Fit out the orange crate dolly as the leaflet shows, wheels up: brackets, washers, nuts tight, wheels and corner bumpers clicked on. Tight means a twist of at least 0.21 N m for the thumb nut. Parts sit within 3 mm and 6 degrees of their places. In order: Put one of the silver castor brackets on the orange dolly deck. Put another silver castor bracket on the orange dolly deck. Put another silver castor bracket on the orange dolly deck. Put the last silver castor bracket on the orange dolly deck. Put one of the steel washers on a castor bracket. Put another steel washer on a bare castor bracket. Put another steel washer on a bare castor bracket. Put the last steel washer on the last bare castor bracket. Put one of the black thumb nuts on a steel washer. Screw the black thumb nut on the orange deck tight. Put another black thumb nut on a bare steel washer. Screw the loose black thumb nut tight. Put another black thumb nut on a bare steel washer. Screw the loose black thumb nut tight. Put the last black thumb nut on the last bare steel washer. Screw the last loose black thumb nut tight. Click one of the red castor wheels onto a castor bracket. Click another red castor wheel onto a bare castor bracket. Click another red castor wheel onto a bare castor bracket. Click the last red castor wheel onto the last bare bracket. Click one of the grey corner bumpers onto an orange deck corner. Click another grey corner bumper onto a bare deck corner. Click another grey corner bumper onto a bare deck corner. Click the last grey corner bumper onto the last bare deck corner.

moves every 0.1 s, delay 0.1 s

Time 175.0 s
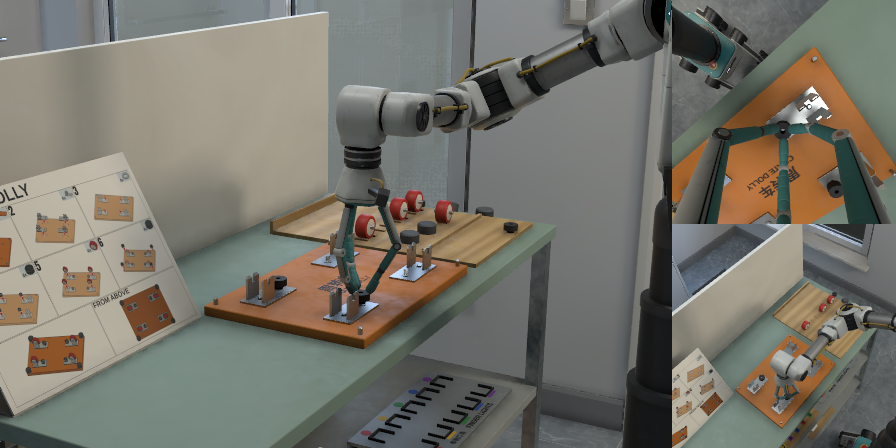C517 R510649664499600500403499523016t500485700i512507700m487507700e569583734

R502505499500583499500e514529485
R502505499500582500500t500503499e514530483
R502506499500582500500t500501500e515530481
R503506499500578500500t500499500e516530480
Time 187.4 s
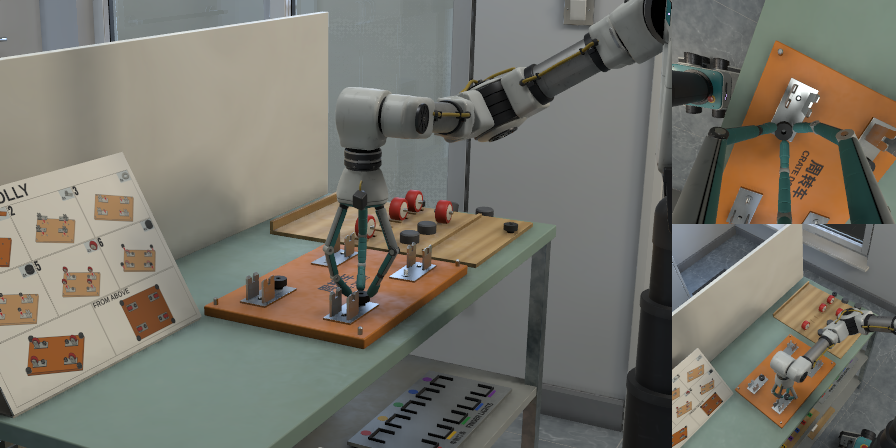C517 R510650664500600500418500557031t500479700i519515701m482511701e570587733

Ri497495499m502499499
hold
hold
hold
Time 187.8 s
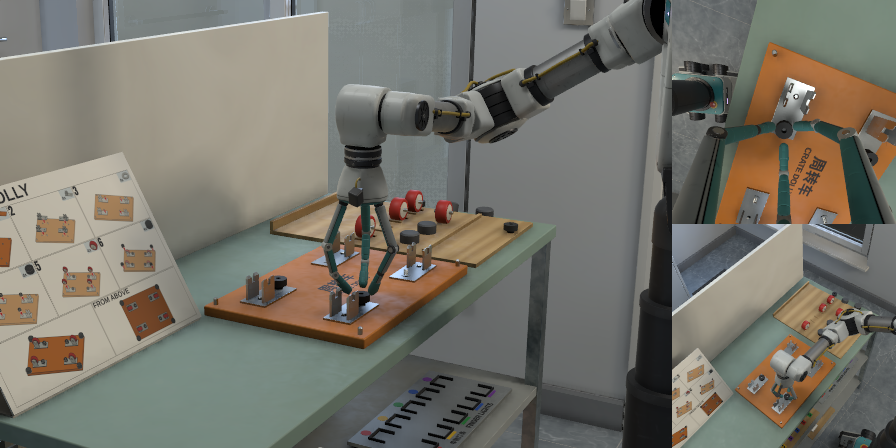C517 R510648664500600500421500561031t500479700i519511700m481511700e570587733

R501505499t500498500i501501500m499501500
R501510499t500496500i503502500m497502500
R501511500
Ri502501499
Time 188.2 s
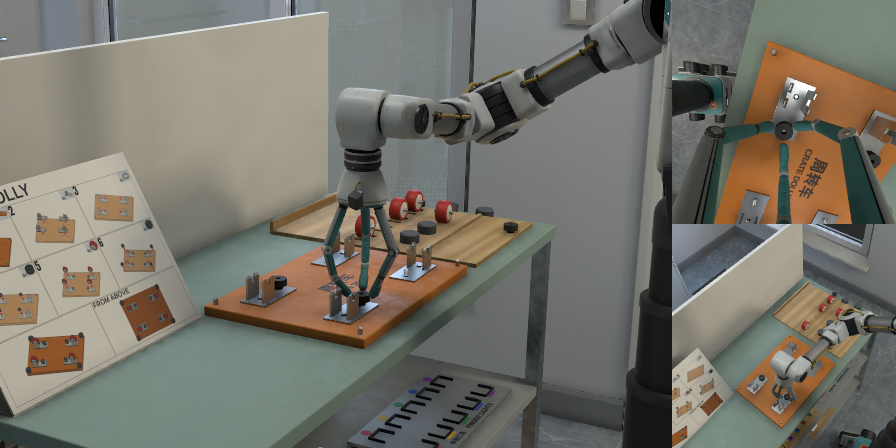C517 R510650664500600500421500561036t500476700i521512700m479512700e571588732

R501502499
hold
Rt500504499i498498500m504498499
Rt500509499i493496500m509495499
Rt500502500i498499500m503498499
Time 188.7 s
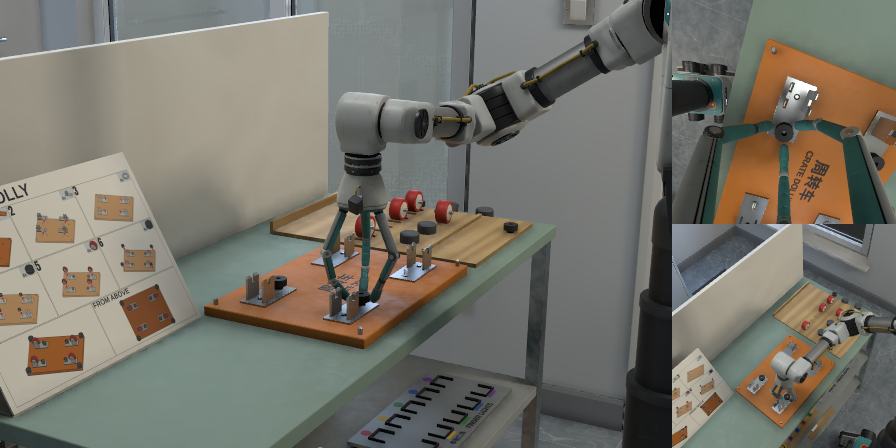C517 R511651664500600500421500561036t500476700i521512699m479512700e571589732

Rt500508498i490494497m511494497
Rt500515495i483490493m518490493
Rt500518494i478487491m523487491
hold
Rt500512496i483491494m516491493
hold
R500501499
R500502499
Rt500513496i482490493m518490493
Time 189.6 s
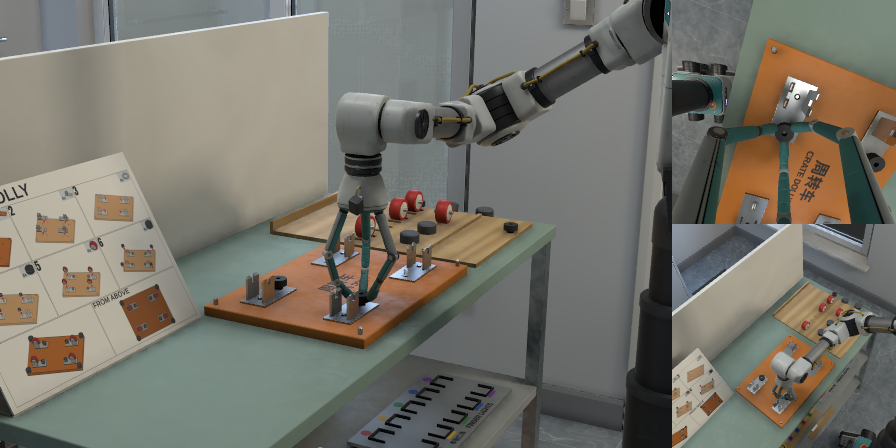C517 R511652665500600500421500561023t500482698i516509698m485508698e571589732

R500502499t500516495i479489492m520489492
Rt500518494i476487490m523487490
Rt500519493m524487489
Ri475487490
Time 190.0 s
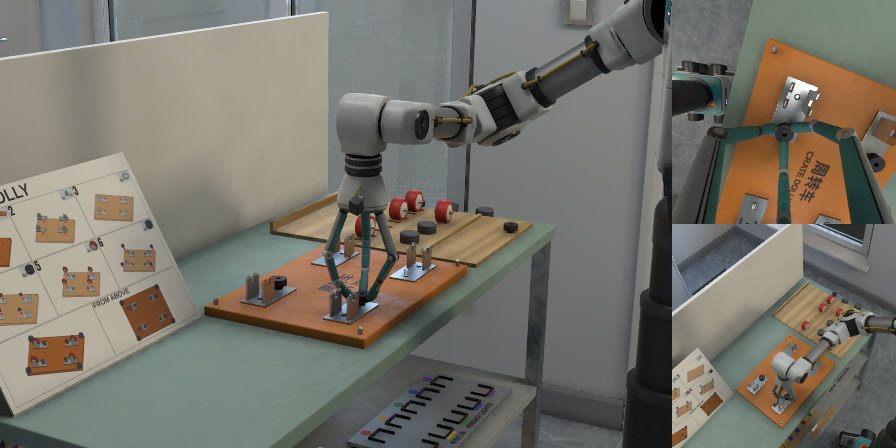C517 R511652665500600500421500561022t500482698i516509698m485508698e571589732

hold
R500502499500501500500
R500501499500509500500e501501500
R500501499500518500500
R500501499500525500500
R500502499500529500500
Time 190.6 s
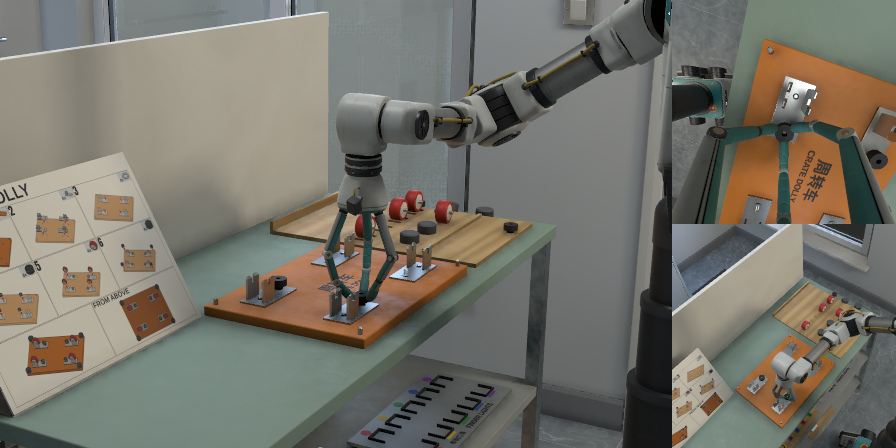C517 R511652664500600500425500567022t500482698i516509698m485508698e572589732

R500501499500530500500
R500502499500531500500
R500501499500531500500e504509495
R500501499500531499500
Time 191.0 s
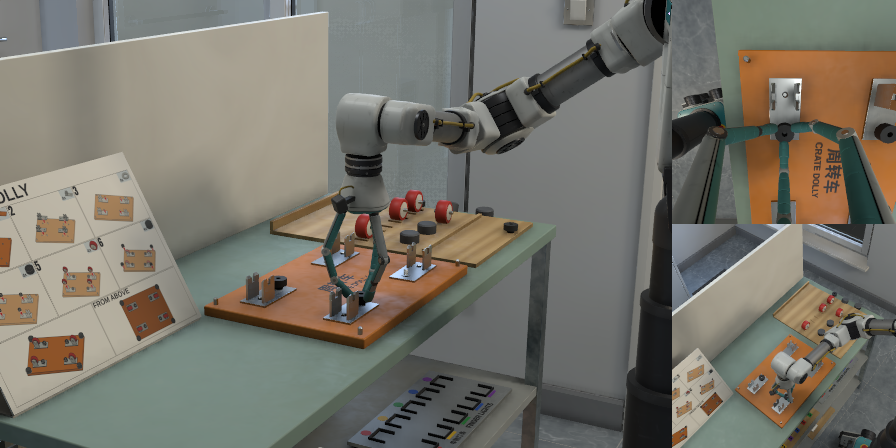C517 R511652664500600500450500586022t500483698i516509698m486508698e573593730

R500501499501530499500
R500501500501530500500
R500501500501530500500
R501501500500531500500t500518494i473490489m523484489
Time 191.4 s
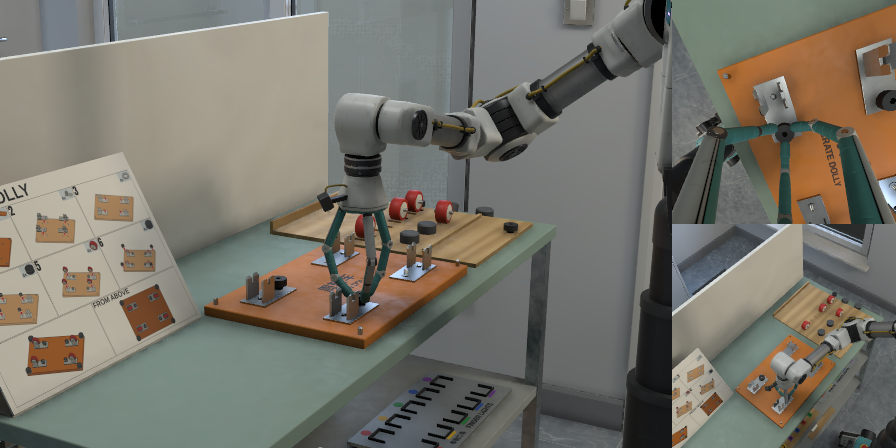C517 R511652664500600500480500598023t500483698i517507698m486511698e574595728

R500501500500531500500i472492490m522482490
R500501500500529500500i471494490m520480490e506509493
R501501500500522500500i471496490m520479490
hold
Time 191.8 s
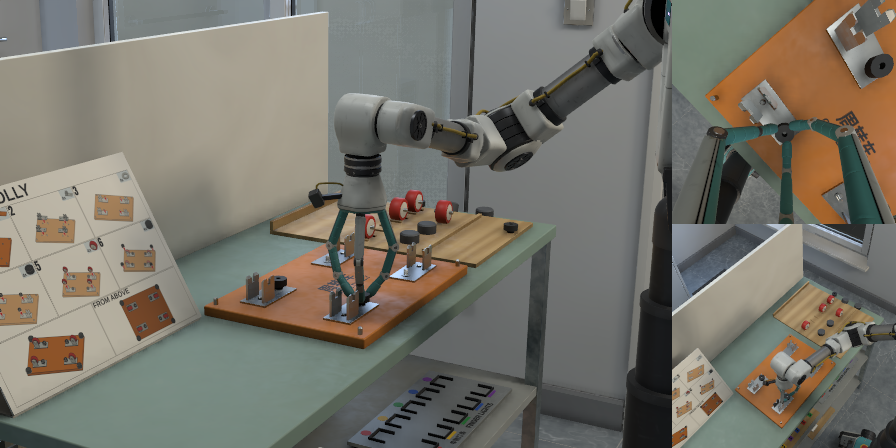C517 R511652664500600500512500599022t500483698i518505698m488512698e576599725

Ri470497490m519477490
hold
Ri469498490m518476490
R501501500i469499489
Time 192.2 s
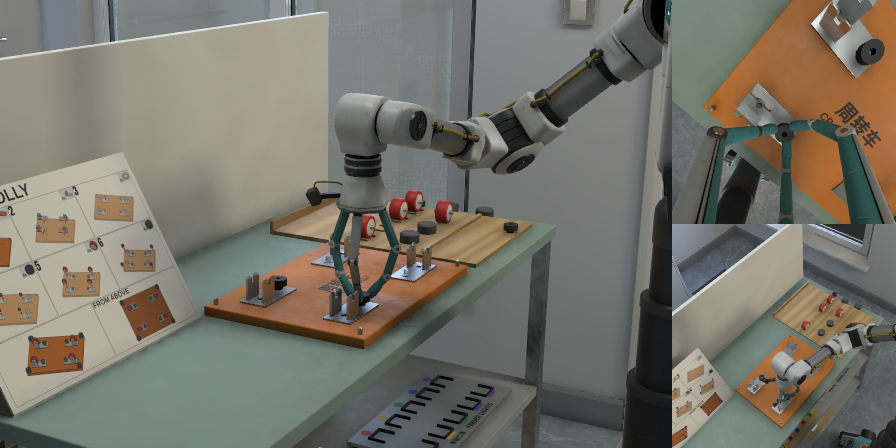C517 R511652664500600499523501597022t500483698i517505698m488512698e577600724

R501501500501500500500t500513496i479494493m516485493
R501501500501494500500t500504499i492499498m505494498
R501501500501489500500t500499500i501500500m500501500
R501501500500490500500t500499500i501501500m499501500
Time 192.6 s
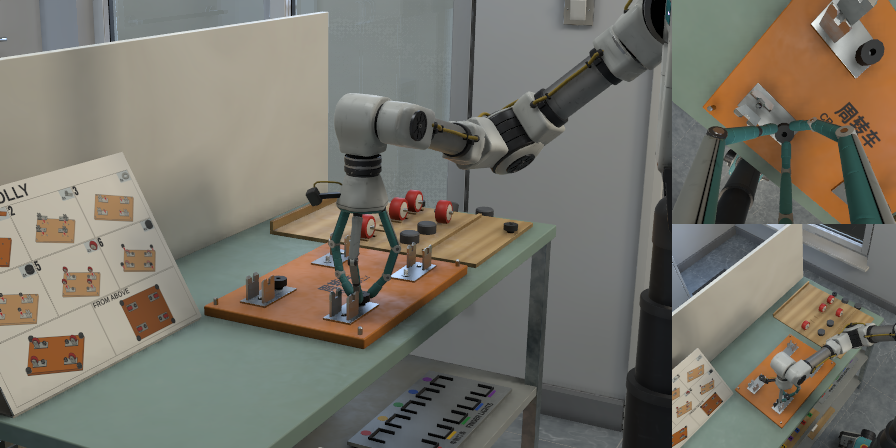C517 R511652664500600500521500598023t500482698i518505698m487512698e577600724

R501500500t500499500i502501500m499501500
R501493499t500499500i502501500m499501500
R501486499500497500500t500499500m499501500
R501485499500488500500
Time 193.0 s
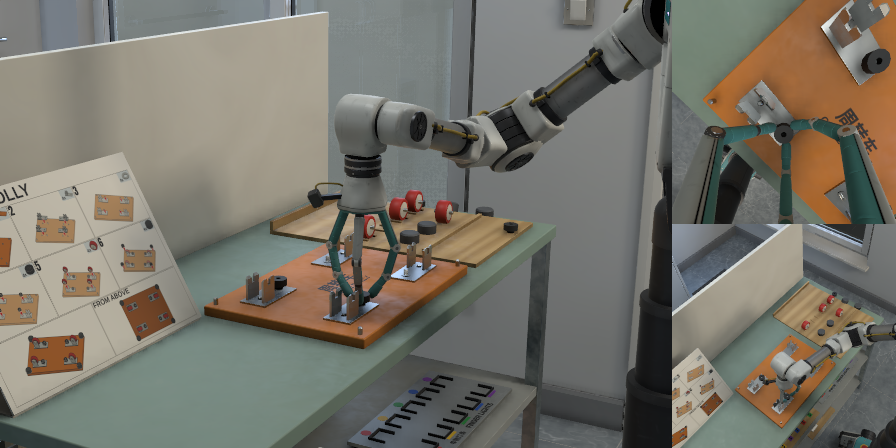C517 R511652664500600500513500599028t500479698i520507698m485513698e576599725

R501488499500477500500t500499500i501501500m499501500
R501494499501462500500t500498501i501503501m496500501e488478516
R501497499500450500500t500497501i501504501m495499501e484467523
R500498499500443500500t500497501i501504501
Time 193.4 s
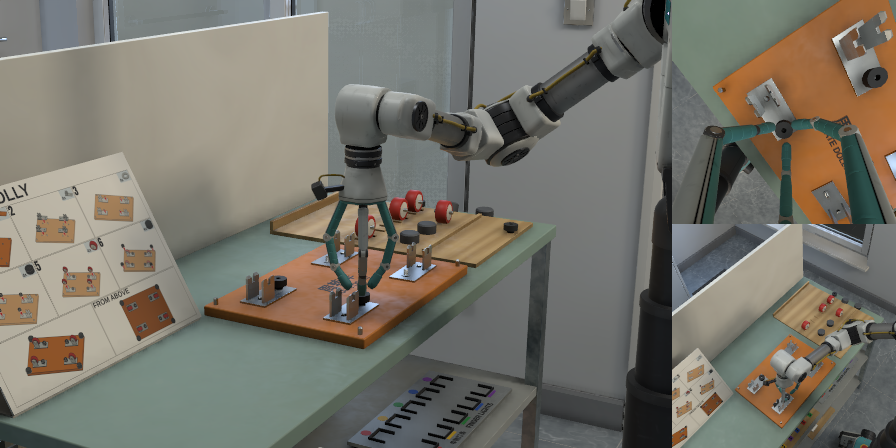C517 R511648664500600500492500600031t500478698i521508698m483514698e574596727

R501499500500443499500m497500500
R501500499500450499500
R501502499500460500500m499500500e494485508
R501506499500474500500
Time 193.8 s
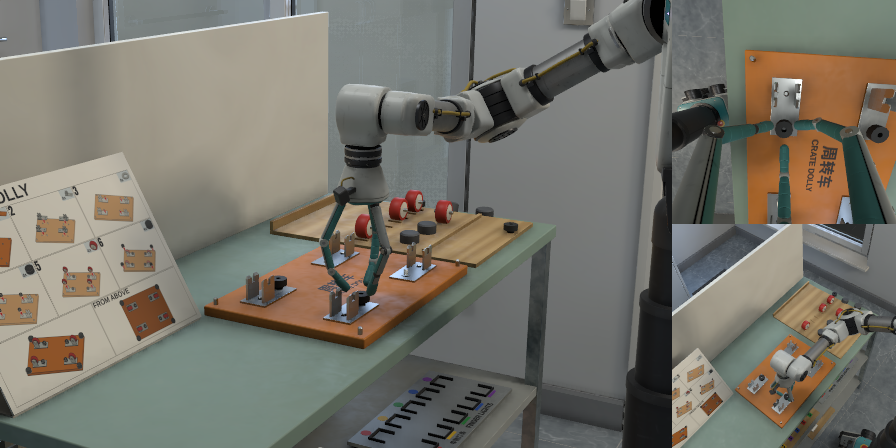C517 R511648665500600500436500577037t500475699i522512699m478513699e570587733

R501510499
R501509499i500501500
Rt500502500i498500500m501499500
Rt500508500i493497500m506496500
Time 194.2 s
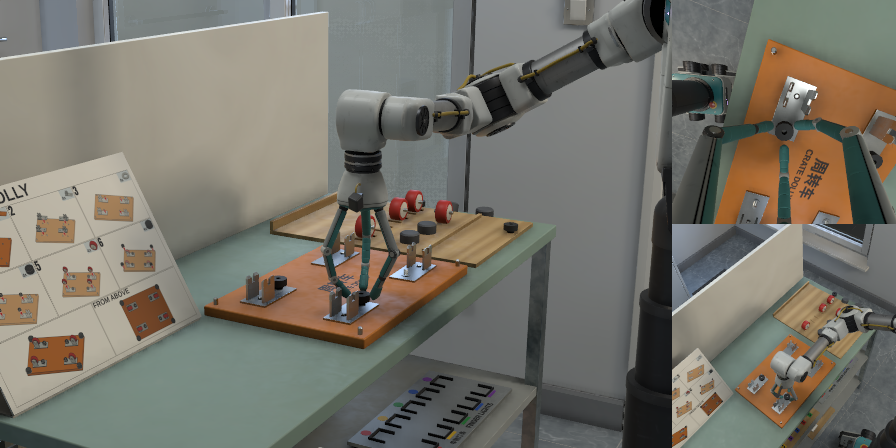C517 R511651665500600500421500561037t500475699i522512699m478513699e570585734

Rt500510500i491494500m509494500
Rt500503499i496497499m504497499
Rt500508496i489493495m510494496
Rt500514494i482489492m517491493
